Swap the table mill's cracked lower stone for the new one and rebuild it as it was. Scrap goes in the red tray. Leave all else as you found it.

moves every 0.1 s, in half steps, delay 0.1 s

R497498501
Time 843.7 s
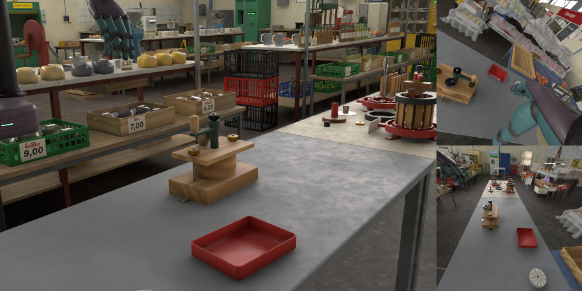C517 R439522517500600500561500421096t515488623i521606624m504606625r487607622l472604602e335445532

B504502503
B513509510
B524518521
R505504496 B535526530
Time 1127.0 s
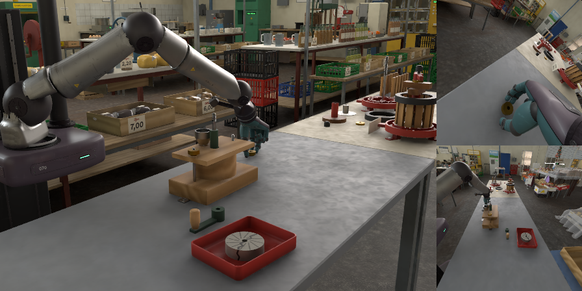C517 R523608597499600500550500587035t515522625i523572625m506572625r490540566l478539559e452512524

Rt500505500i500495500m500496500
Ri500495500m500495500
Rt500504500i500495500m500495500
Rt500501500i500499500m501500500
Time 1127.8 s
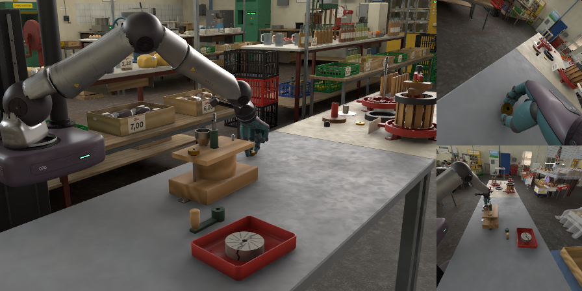C517 R523608597499600500550500587023t515529624i524566625m507567625r490540564l479539558e452512524

R498484499t502516495i499490497m499491497r500500497l501501498
R498464499500498500500l500500498
R496430491500492500500r500500497l500500498
R492400479500482500500i498491498m500492497l500500498
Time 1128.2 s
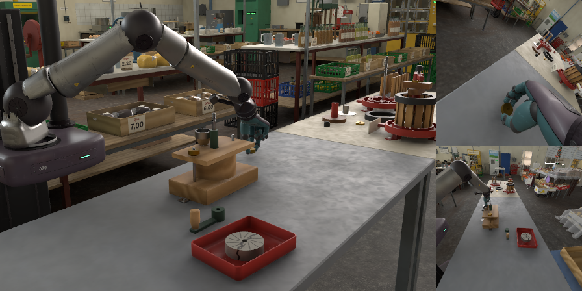C517 R523605596499600500549500587022t515529624i524565625m506566625r490540561l479539555e452510524

R486378457500464500500r500501497l500501498
R478372436500446500500
R472378414500428500500
R467386399500414500500r500501498l500501498
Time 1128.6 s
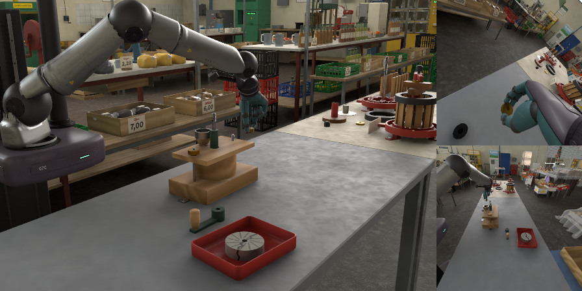C517 R521587590499600500533500595022t515529624i524566625m506566625r490541558l479540553e447505516

R464402385500400500500
R461416374499392502500
R459434366499384502500t501516495r499502499l500501500
R458452363501382503500
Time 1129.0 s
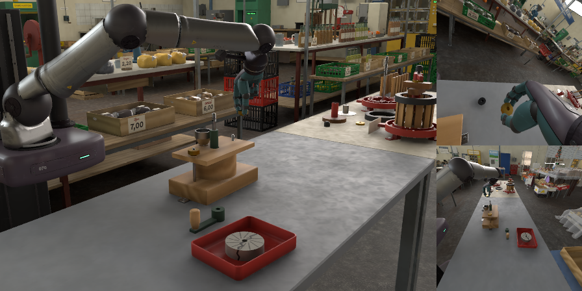C517 R515568569501600499468501595022t515529624i523566625m506566625r490542556l478541551e447507507

R459482373500392504500
R466506393498408503500
R475530429498438503500
R484542460499464502500
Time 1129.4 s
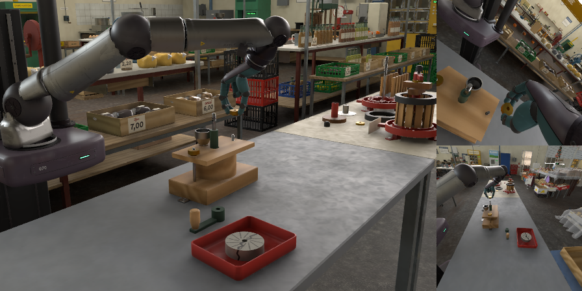C517 R509565548501600500419501558022t515529624i523566625m506566625r490543556l478542551e450513506

R491546483499484502500
R494536494
R497520498
hold
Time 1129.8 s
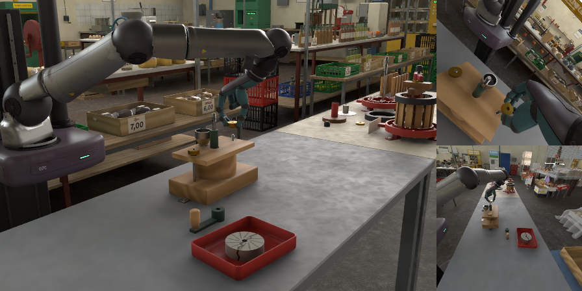C517 R508572544500600500413500549022t515529624i523566625m506566625r490543556l478542551e451515505

hold
R497500501
hold
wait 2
R498508499500500504500
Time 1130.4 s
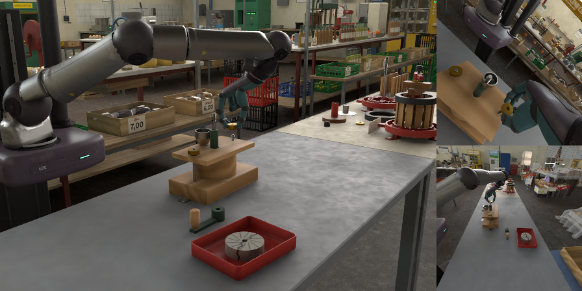C517 R508573544500600500413500549022t515529624i523566625m506566625r490543556l478542551e451516505

R499516497500500507500
R499518497500500507500
R497512498
R496510500
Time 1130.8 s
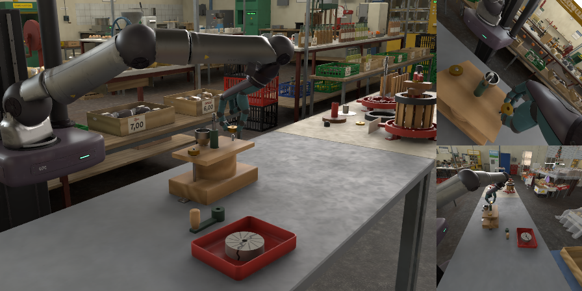C517 R508575544497600500413497549022t515529624i523566625m506566625r490543556l478542551e453518506

R496510500
R497510501
R497508501
R497506501
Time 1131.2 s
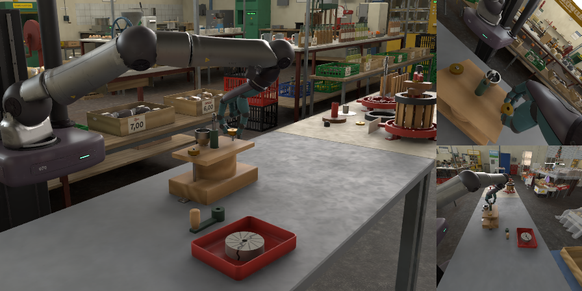C517 R508577544496600500413497549022t515529624i523566625m506566625r490543556l478542551e453519505

hold
hold
Rt500516495i499490497
hold
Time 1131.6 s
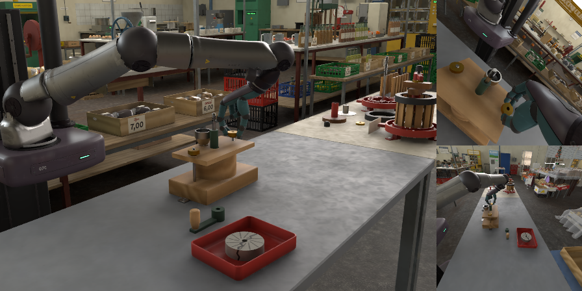C517 R508578544496600500413497549022t515529624i523566625m506566625r490543556l478542551e453520505

Rt501519494i499489497m500491497
R497502501500496500500t502526491i498486496m500488496
R497506501500494500500t503527490i498486495m500488495
R497508501
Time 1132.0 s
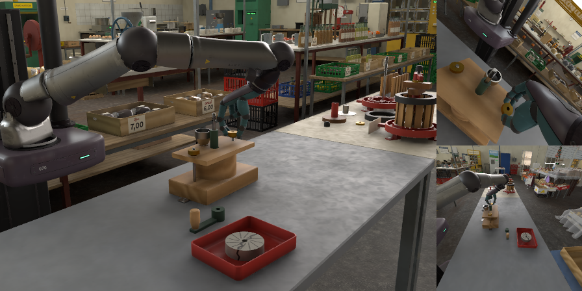C517 R508578544496600500413497549021t514529624i524565625m506566625r490543556l478542551e453520505

R497508498i497486495m500488495
R497506498t503524492i498487496m500490496
R496504500500502500500t503519494i498490497m500492497
R496502500500522500500t503522493i498488497m499491497
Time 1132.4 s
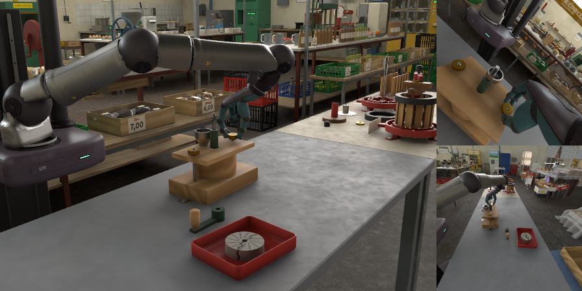C517 R508580544496600500412496547021t514529624i524565625m506565625r490543556l478542551e453520506

R496502500500548500500t503525491i498487496m499490496
R496502500501586498500t504528490i498485495m499488495
R496502500501616498500m500488495
R496500500503636499500
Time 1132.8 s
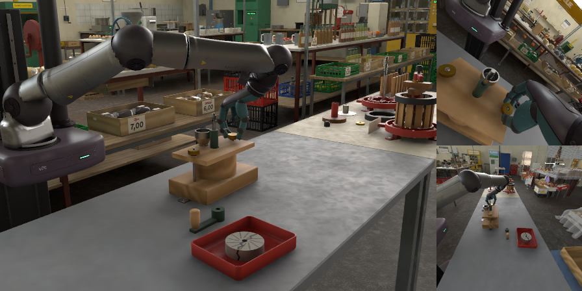C517 R508580544496600500426497567020t514529624i524564625m506565625r490543556l478542551e450517500

R495500501502644501500
R495500501502646501500
R495500501503644499500
R495502501501644498500
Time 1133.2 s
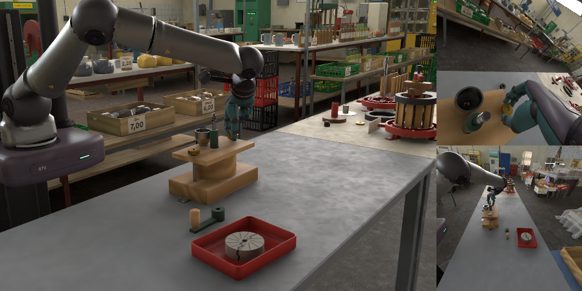C517 R507580544498600502501498600020t514529624i525564625m506565624r490543556l478542551e433502487

R495502501501640498500
R495502501501622498500
R496502502501600498500t506528490i497486495
R496502502501586498500
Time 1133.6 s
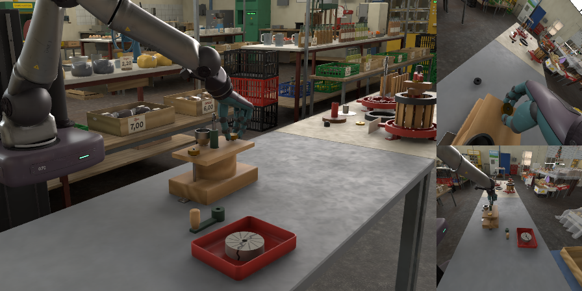C517 R507580544500600503575498566020t513529624i525564625m506565624r490543556l478542551e417483499

R496502502499576497500e474460626
R496502502499568497500
R496502502500560500500t507528490e483484615
R496502502500556500500
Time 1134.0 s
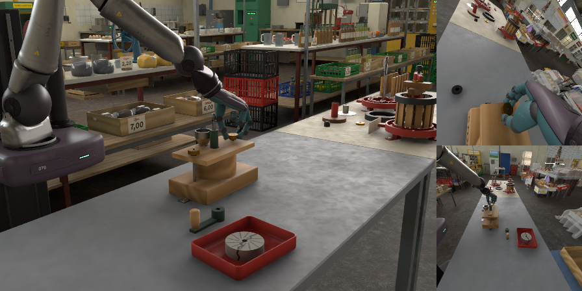C517 R507580544503600503597497523020t514529624i524564625m506565624r490543556l478542551e411475520

R496502502500556500500e487500611
R496502502498558499500e488506609
R498502503497566501500
R499502502497574501500e494524615
